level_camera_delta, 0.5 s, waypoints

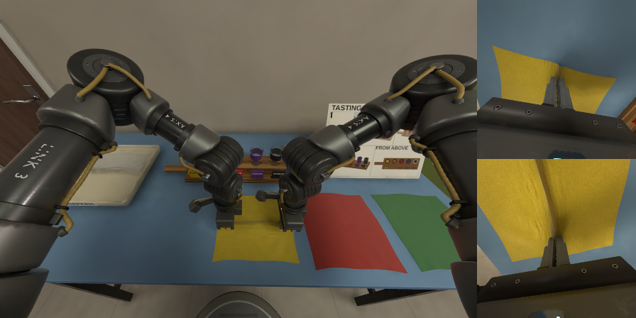R 145 512 237, 0 100 0, 2 0 100, 4. L -34 512 243, 1 100 0, 1 0 100, 4. Base. Head 0 43. Camera 1345, 0 68 73, 100 0 0

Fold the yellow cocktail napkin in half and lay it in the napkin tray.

R500503500500500500496 L500502501500500500496 B500500500 E499500
